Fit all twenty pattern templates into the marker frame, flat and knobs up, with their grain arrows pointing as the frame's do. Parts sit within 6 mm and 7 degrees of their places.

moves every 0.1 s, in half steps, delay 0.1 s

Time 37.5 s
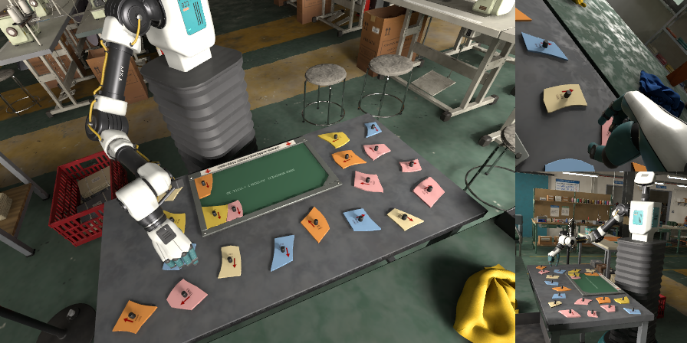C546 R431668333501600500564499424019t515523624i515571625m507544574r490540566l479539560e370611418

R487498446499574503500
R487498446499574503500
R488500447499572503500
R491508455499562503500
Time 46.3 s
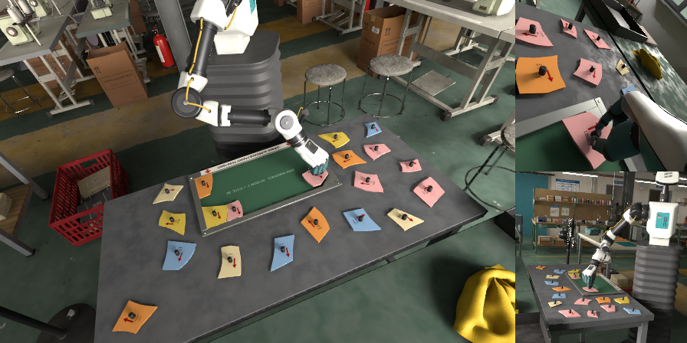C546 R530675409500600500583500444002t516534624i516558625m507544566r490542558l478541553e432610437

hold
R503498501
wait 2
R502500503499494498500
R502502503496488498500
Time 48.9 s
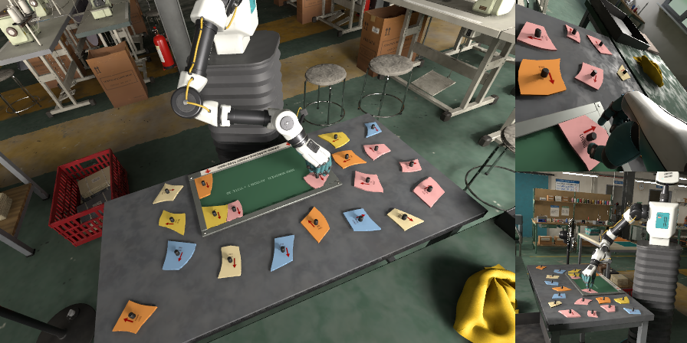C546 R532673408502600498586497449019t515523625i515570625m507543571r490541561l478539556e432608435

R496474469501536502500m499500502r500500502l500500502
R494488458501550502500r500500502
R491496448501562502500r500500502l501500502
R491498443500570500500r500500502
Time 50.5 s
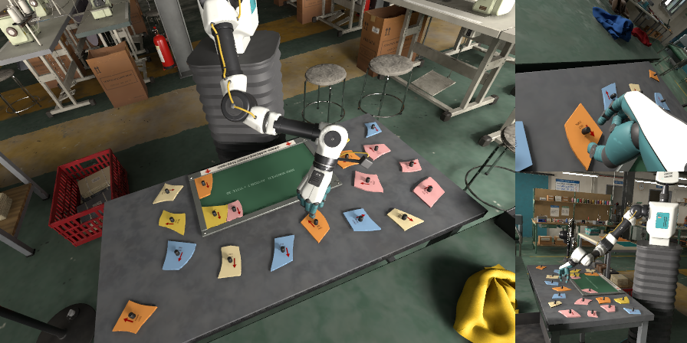C546 R524670365500600500436500423019t515523625i515570625m506543574r490540566l479539560e474615433

R498516494500512500500
hold
R499496503
hold
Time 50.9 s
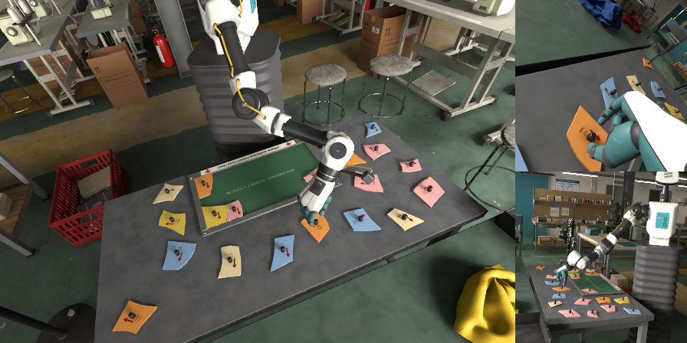C546 R523674362500600500428500431019t515523625i515570625m506543574r490540566l479539560e481614434

hold
hold
hold
R498496501
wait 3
R497506502t500506500i500495500
R495516503
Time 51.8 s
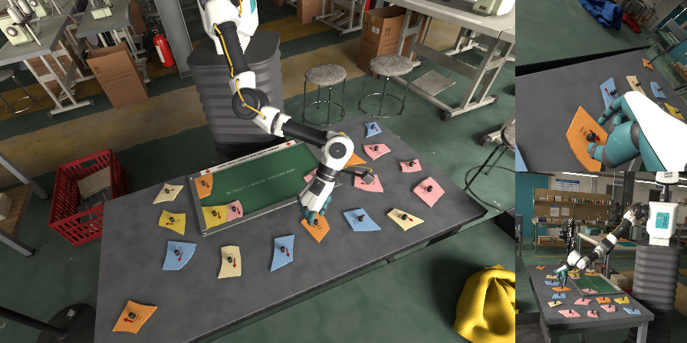C546 R523675362500600500428500431018t515523625i515570625m506543574r490540566l479539560e481615434

R495522503
R498518504t500505500i500495500
R499510503i500495500
Rt500504500i500495500
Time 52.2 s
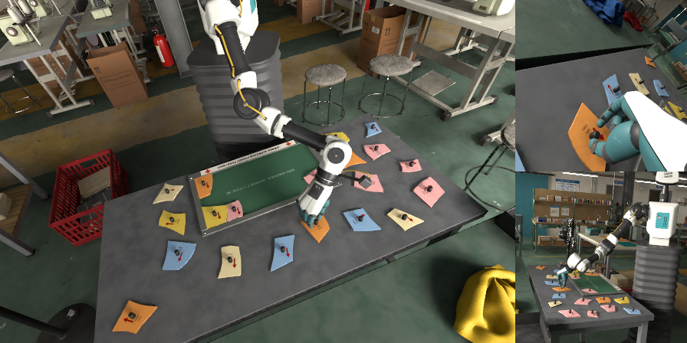C546 R523679362500600500428500431008t515530625i516564626m506543574r490540566l479539560e482615435

Rt499505500i500495500
Rt499505500i500495500
Rt500505500i501495500
R498494501t500503499i500497499
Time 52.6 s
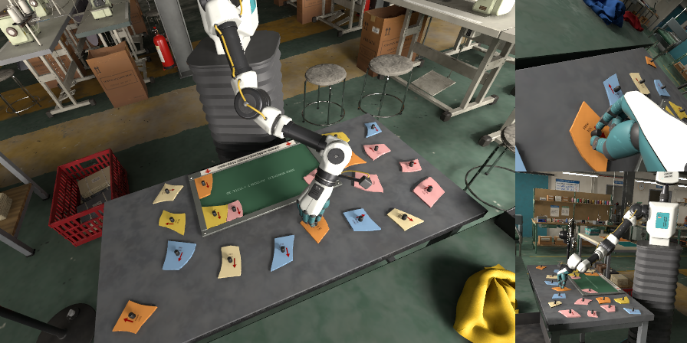C546 R523679362500600500428500431002t515534625i516560626m506543574r490540566l479539560e483615435

R499484503t501507497i501493497m500500498r500500498l500500498
R499470503500498500500m501500497r500500497
R502458506500490500500t501509498i501492498l500500497
R502454511500478500500m500500497r500500497
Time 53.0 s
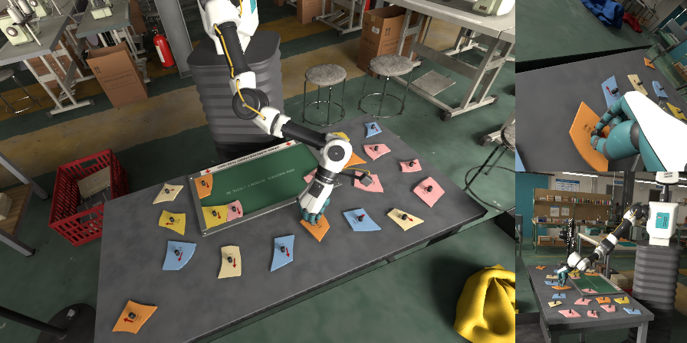C546 R523676362500600500429500430001t515535624i516558625m506544572r490540563l479539558e481615434

R503456519500462500500m500500497r500500497l501501498
R506460527500450500500m500500497l501501498
R510474537500438500500m500500497r500501497l500501498
R514488541500428500500
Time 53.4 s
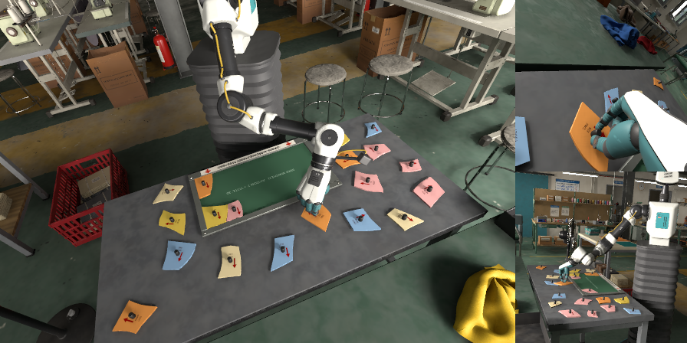C546 R524668366500600500452500413001t515535625i516559626m507544568r490540560l479540555e469615432

R516496545500424500500m500501498l500500498
R515496548502424499500
R516496552502424499500
R515498555502424499500
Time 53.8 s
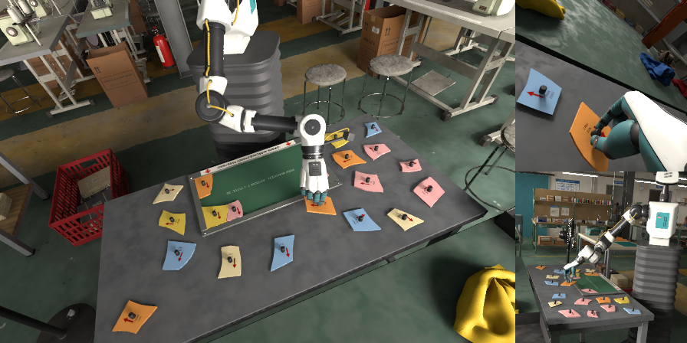C546 R527667375500600500503500400001t515535625i516559626m507545566r490541559l479541553e452612431

R515498558502426499500
R514498560500426500500
R513498561500424500500
R509498564502424499500
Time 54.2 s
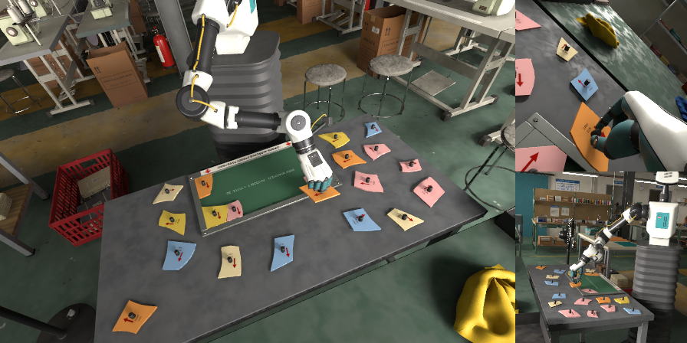C546 R529668387499600499553500415001t515535625i516559626m507545566r490541558l479540553e440605427

R506496566502424499500
R506496569502426499500
R503498568502426499500
R500498568502426499500
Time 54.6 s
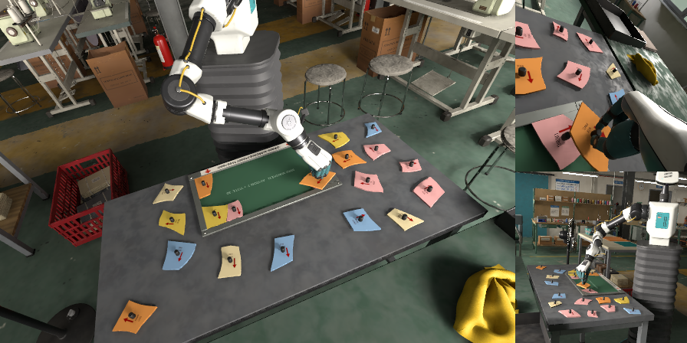C546 R530667401500600499589500455001t515535625i516559626m507545566r490541558l479540553e433593421

R497498570502424499500
R494498569500424500500
R492498566500428500500
R489498563501432502500
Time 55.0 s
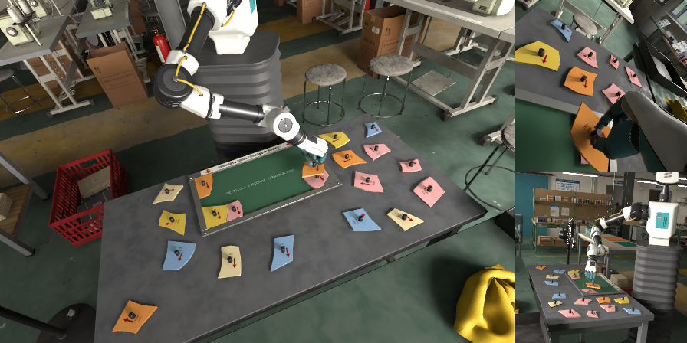C546 R529668415500600499600500506001t515535625i516559626m507545566r490541558l479540553e433583415

R488506554501440502500
R489518544501448502500
R490526536503460501500
R495530528502470499500
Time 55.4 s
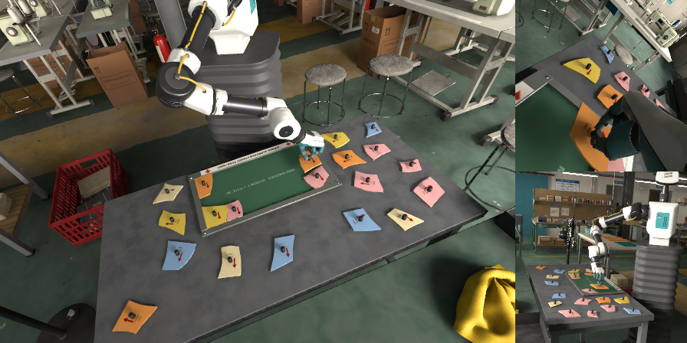C546 R526671425500600499589501545001t515535625i516559626m507545566r490541558l479540553e436582414

R497522517500482500500
hold
R501500502
hold
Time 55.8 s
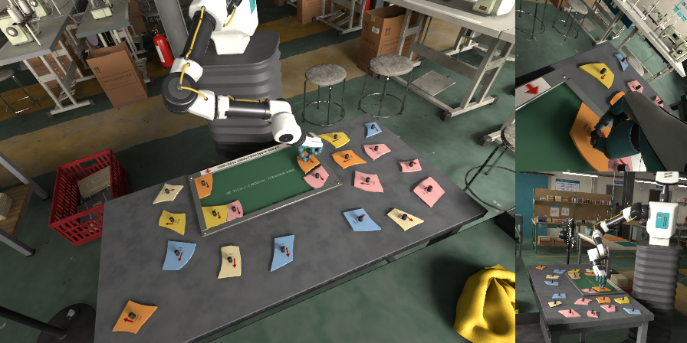C546 R525674428500600500584500555001t515535625i516559626m507545566r490541558l479540553e435591419

hold
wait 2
R502498503
hold
hold
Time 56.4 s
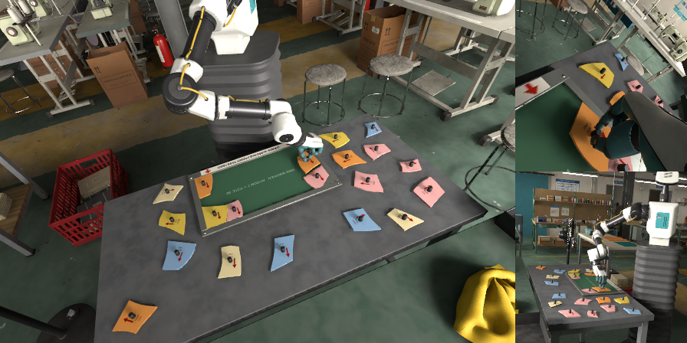C546 R525675428500600500584500555001t515535625i516559626m507545566r490541558l479540553e435591419

R503498501500502500500
R503498501503506498500
R503500501504510495500
R501506502
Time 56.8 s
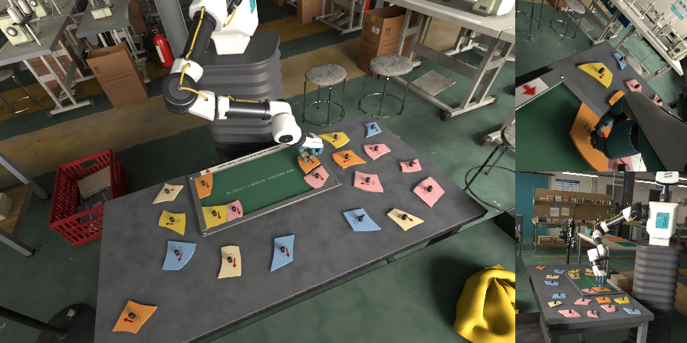C546 R526675428501600501585499552001t515535625i516559626m507545566r490541558l479540553e435591419

R502510503502502499500
R504508502
R507504500
R506502498
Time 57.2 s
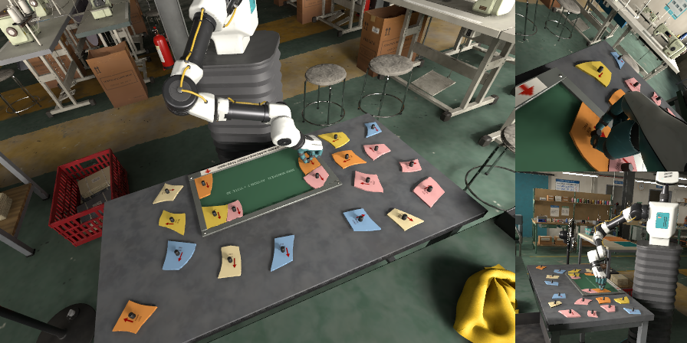C546 R526677428502600502586497551001t515535625i516559626m507545566r490541558l479540553e434594421

R507502500
hold
hold
R503498501
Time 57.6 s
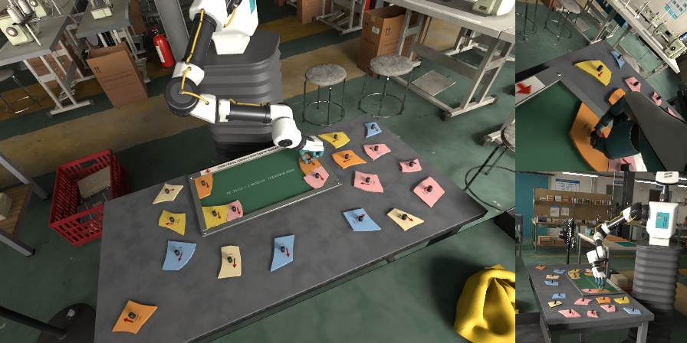C546 R527677428502600502586497551002t515535625i516558626m507545566r490541558l479540553e435596422

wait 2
Rt501504499i501496499
R503496501t499500500i500499500
Rt500498500i500502500
Rt500496500i499504500
R502492503t500491499i499510499m500500502r500500502l500500502
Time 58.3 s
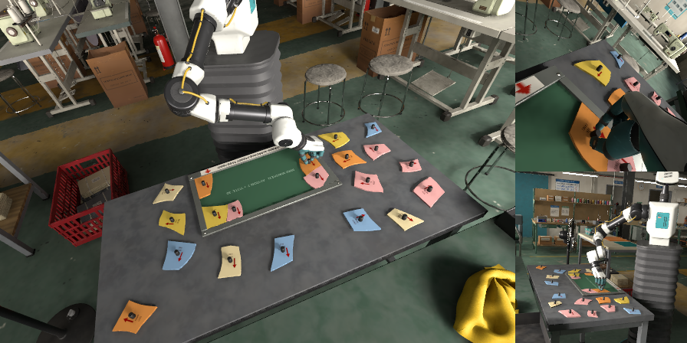C546 R527677427502600502586497551004t515533625i516559626m507545566r490541558l479540553e435595421

R502482503t500489499i499512499r500498503l500500503
R501472502t500493499i500508499m500498505r500498503
R504464502r500498503l500500503
R516462513500498500500m500499505r500500502
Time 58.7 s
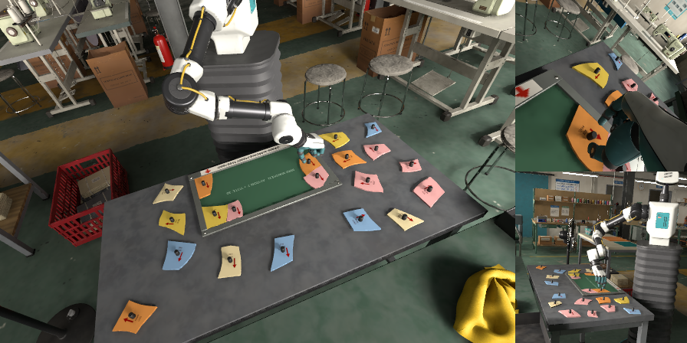C546 R527674427502600502586497551019t515523624i515570625m507544570r490539562l478540556e435591419

R535462522500494500500m500500502r500500502
R557476534498490501500m500500502r500500502l500500501
R574490544498486501500m499501502r500500502
R590498557500482500500r500501502l501499502
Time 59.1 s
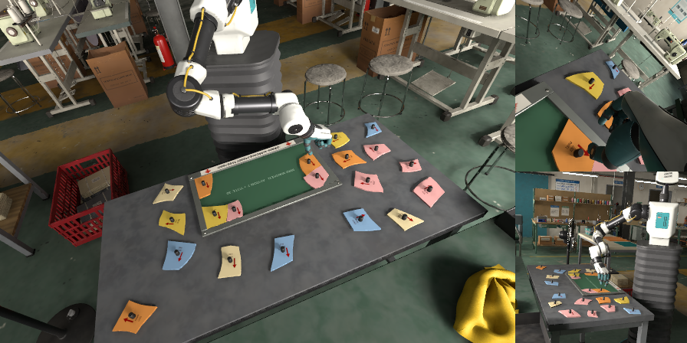C546 R533668431502600502584497554019t515523624i515571625m507543573r490539564l478540558e438594419

R600498562498480501500
R611498567498478501500
R615496569498476501500
R616496571498476501500
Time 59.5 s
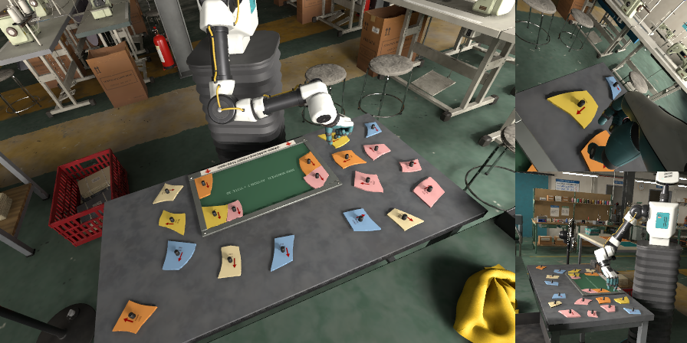C546 R556668445501600502575498566019t515523624i515571625m506544574r490540566l479539559e458622442

R617496573498478501500
R617496573498478501500
R617496573498476501500
R605504566497478499500
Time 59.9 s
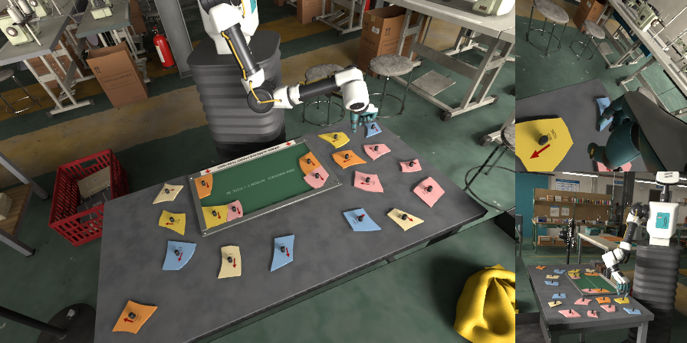C546 R580668459500600501563499578019t515523624i515571625m506544574r490540566l479539559e490627463

R589514556497482499500
R564524541497488499500
R541528528499492498500
R520522515499496498500
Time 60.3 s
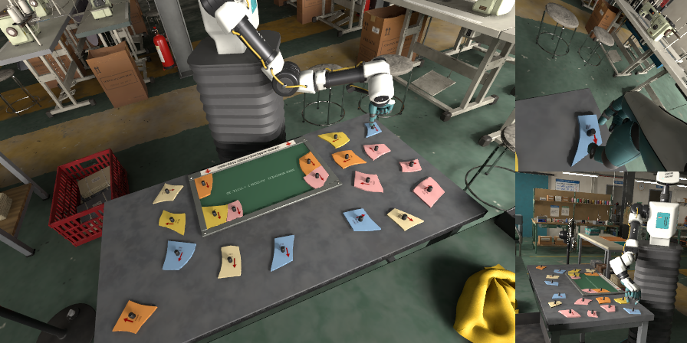C546 R597672470499600500553500585019t515523624i515571625m506544574r490540566l479539559e512619473

R507508507499498498500
hold
hold
hold
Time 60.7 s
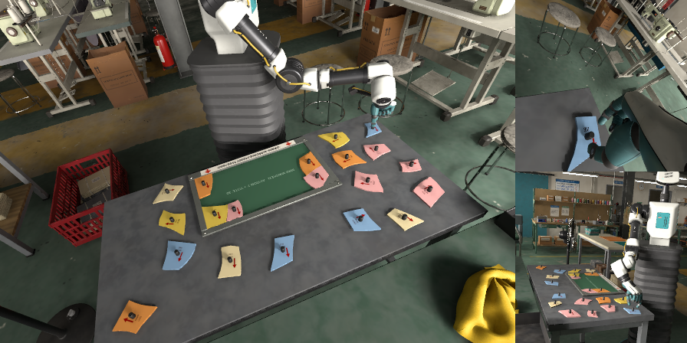C546 R599674471500600500551500586019t515523624i515571625m506544574r490540566l479539559e515616475

hold
R498498501
R497498502
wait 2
R498496501
hold
R498500501t500504500i500497500
R499508503
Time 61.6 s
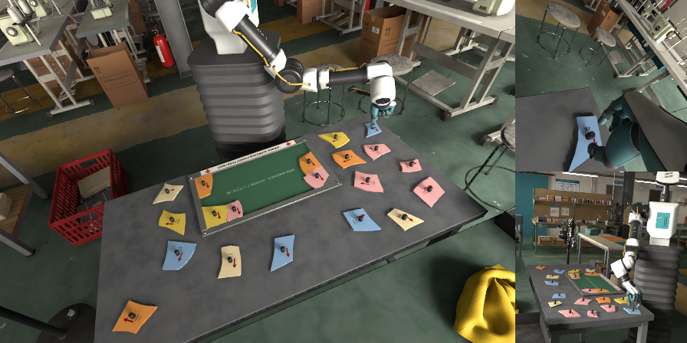C546 R598674471500600500551500586019t515523624i515571625m506544574r490540566l479539559e515617475

R498518504t500504500
R498520504t500503500i500497500
R498518504t500503500
R499508503t500503500i500497500
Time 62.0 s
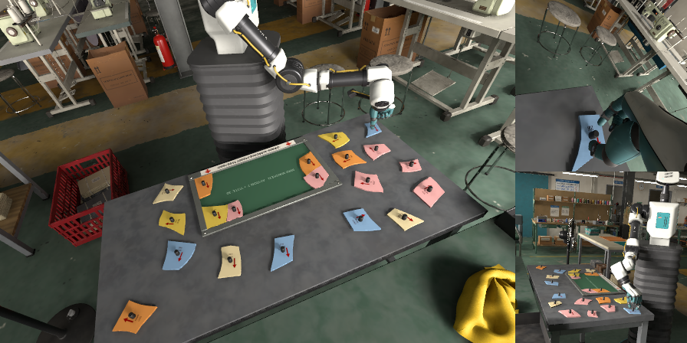C546 R598677471500600500551500586014t515527624i516569625m506544574r490540566l479539559e515616475

Rt499503500i499497500
Rt499503500i499497500
Rt500503500i500497500
Rt500498500i500496500
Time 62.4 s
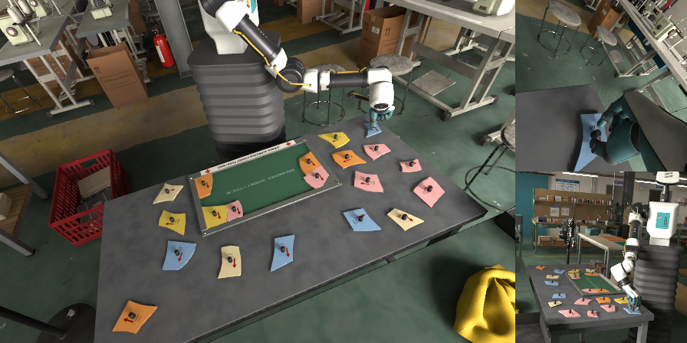C546 R599679471500600500551500586009t515530624i515565625m506544574r490540566l479539559e516616475

R498494501i500496500
R498482501i500496500
R494468502i500496500
R478460496500498500500i500496500
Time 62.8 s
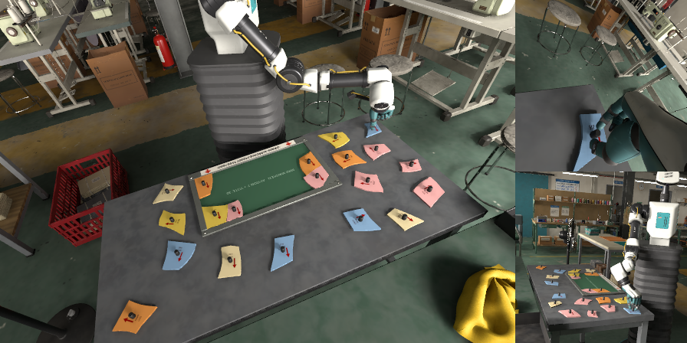C546 R599678471500600500551500586008t515529624i515561625m506544575r490540566l479539559e515616475

R456456489500496500500i500496500
R430456479500494500500i500495500
R409462472501492502500i500495500
R388478467501490502500i501495500
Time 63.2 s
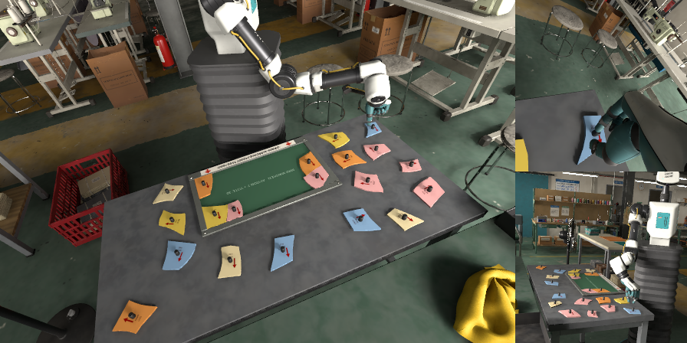C546 R591670469501600499549500587006t515529624i516556626m506544575r490540566l479539559e507622473

R375492462501488502500t501504500i501497499m500500499
R369498461501488502500t501508499i501494498m501500497r500500497l500500498
R367498460501486502500t500505500i500498499m501500500r499500500l500499500
R369498461501486502500t500504501i499503501r500500501l500500501
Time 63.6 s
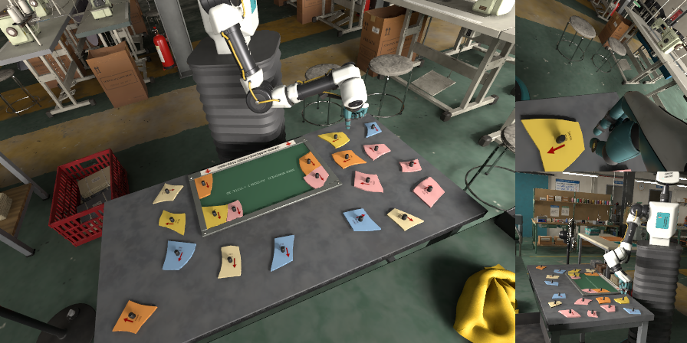C546 R567668461500600500543500590000t515532624i517548624m506544573r490540565l479539559e485628462

R369500461501488502500t500504501m500500502l500500501
R369500461501488502500t500505500
R372502461501488502500t500507499
R389512469501490502500t500503499i500498499
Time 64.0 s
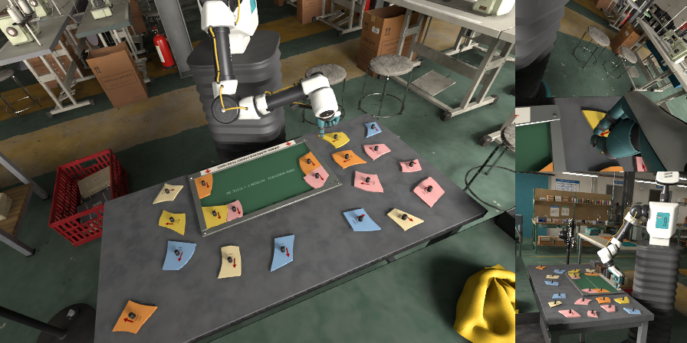C546 R540668452500600499535500594000t515537625i517551625m507544575r490540566l479539560e457622442

R414524476502492499500t500506498i501493498m500500498r500501498l500500499
R440532483502494499500t501504498i501495498m500500497r500500497l500500497
R462530487500496500500m500500497
R482518495m500500497r500500497l501500497
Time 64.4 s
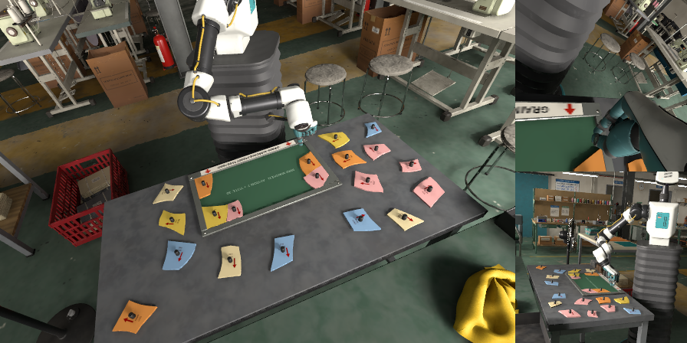C546 R521672446501600500529500596000t515539624i517550625m507544573r490540565l479539558e440605427

Rt500504499m500500497l500501498
Rm500500497
Rr499501499
hold
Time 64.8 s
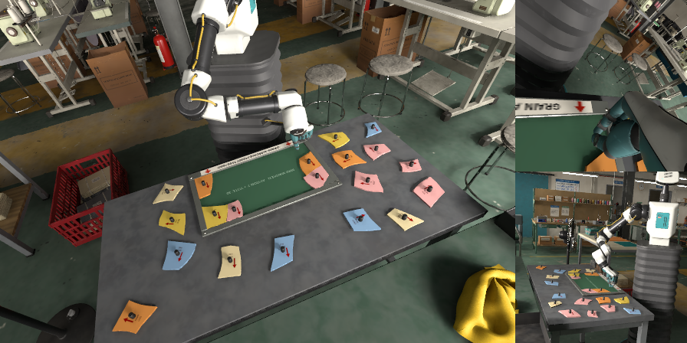C546 R518675445501600500528500596000t515539624i517550625m507544569r490540562l478540555e439604427

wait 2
R504498502
hold
R504498502i501497499
hold
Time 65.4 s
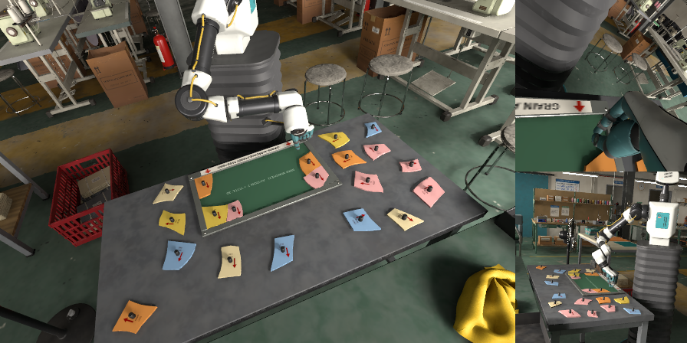C546 R519675445501600500528500596000t515539624i517550625m507544568r490541561l478540555e439605427

Rt500503499
hold
R501494502t500501499i500499500
R501490502t500493500i498509501m500500503r500500502l501500501
R501486502t500486501i497520502m500499505r501499503l501498503
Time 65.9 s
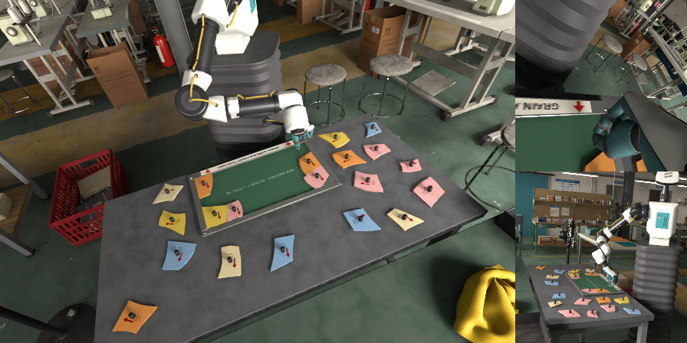C546 R519674445501600500528500596000t515539624i517551626m507544568r490541561l478540555e439605427

R501484502t500485501i498522501m500500505r501498503l501499504
R501484502i499512499m500500502r500500502l500499503
R501484502m500500501r500500502
hold
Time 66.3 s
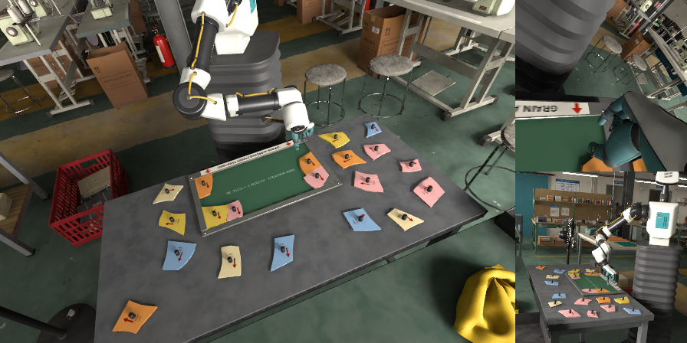C546 R519672445500600500528500596018t515524625i515571626m507544573r490540565l479539559e439601424

R501494502r500500501
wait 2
R502496503
R503486501
R503476501
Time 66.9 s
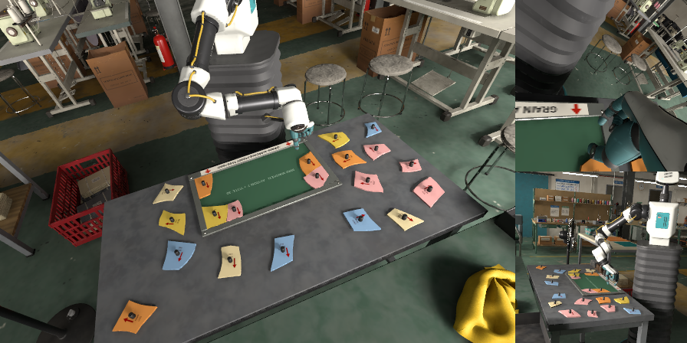C546 R519671445500600500528500596019t515523625i515570625m507543574r490540566l479539559e439600423

R501480502
hold
hold
hold
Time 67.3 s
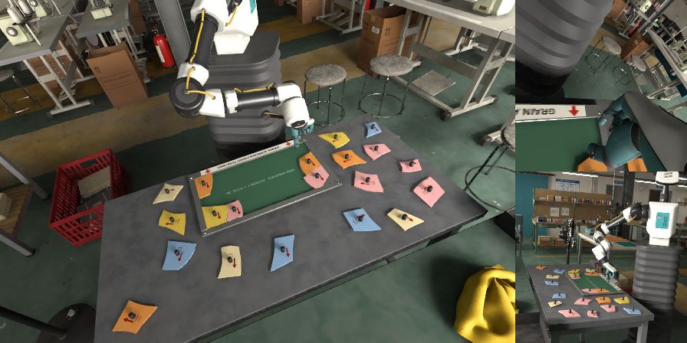C546 R519668445500600500528500596019t515523625i515570625m507543574r490540566l479539559e439596420

B503502501
Rt500501500 B509506503
B514510505
B512509505
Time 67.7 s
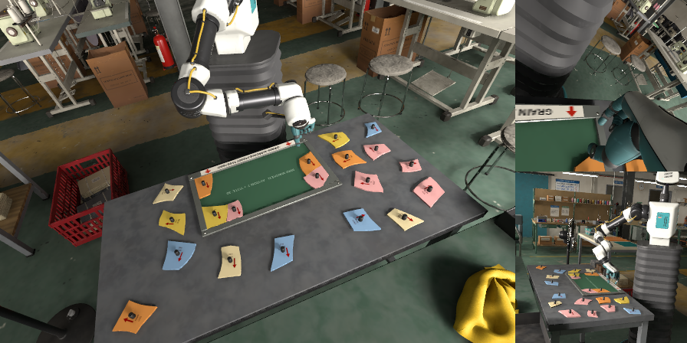C546 R521668446501600500527500596019t515523625i515570625m507543574r490540566l479539559e441596421

hold
hold
hold
hold
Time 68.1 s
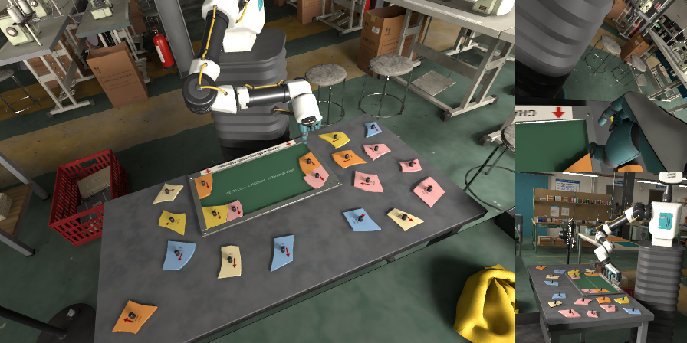C546 R526668449500600500527500596018t515523625i515570625m507543574r490540566l479539559e446596422

hold
hold
hold
hold
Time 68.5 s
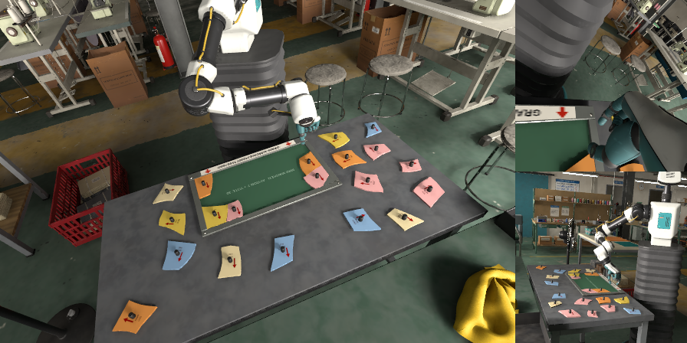C546 R525668448500600500527500596018t515523625i515570625m507543574r490540566l479539559e445596422

hold
hold
R517498508
R538498513500502500500
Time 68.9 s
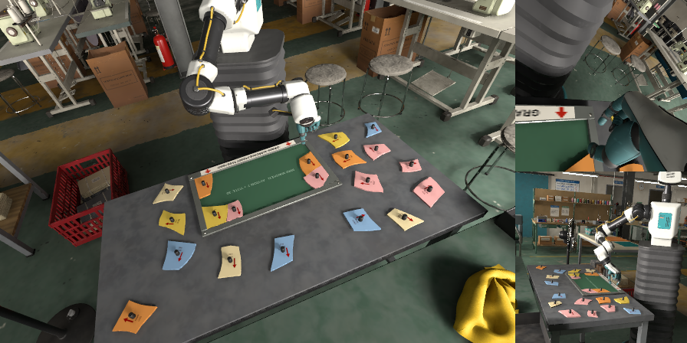C546 R525668448500600500527500596018t515523625i515570625m507543574r490540566l479539559e446596422

R563498522500504500500
R583498526498506501500
R602498532498506501500
R615496538500508500500
